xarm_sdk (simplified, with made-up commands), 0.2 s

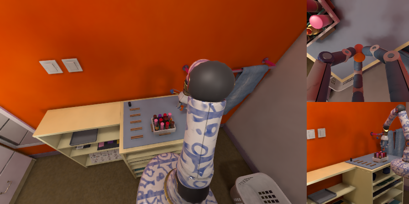R 480 -142 967, 12 0 -99, 44 -90 5, 17, tips 0 -13 147, 15 9 146, -16 9 147. Base. Camera 19 137 1551, 67 -12 -73, -18 -98 0
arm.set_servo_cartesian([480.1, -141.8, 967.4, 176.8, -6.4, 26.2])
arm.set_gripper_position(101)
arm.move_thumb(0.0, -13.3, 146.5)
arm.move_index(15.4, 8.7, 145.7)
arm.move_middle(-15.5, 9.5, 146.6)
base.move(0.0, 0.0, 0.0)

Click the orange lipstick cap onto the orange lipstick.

arm.set_servo_cartesian([450.2, -97.2, 986.1, 177.4, -5.5, 28.2])
arm.set_gripper_position(11)
arm.move_thumb(0.0, -1.5, 140.7)
arm.move_index(2.1, 2.0, 138.9)
arm.move_middle(0.3, -0.4, 138.1)
base.move(-0.1, -0.1, 0.0)
